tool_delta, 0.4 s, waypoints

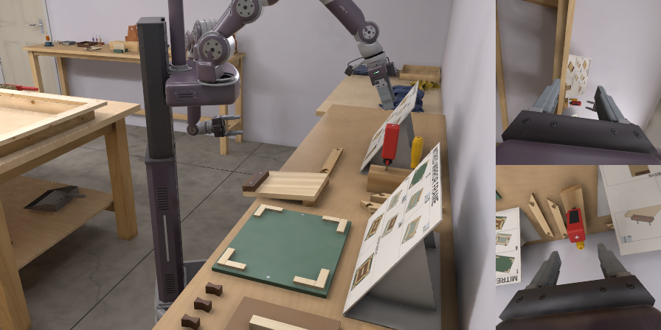R 436 361 1332, 38 91 -14, 36 0 93, 70. L -42 652 1999, 97 -13 -21, -13 -99 3, 66. Base. Camera 659, 0 39 92, 100 0 0

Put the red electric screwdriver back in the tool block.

done
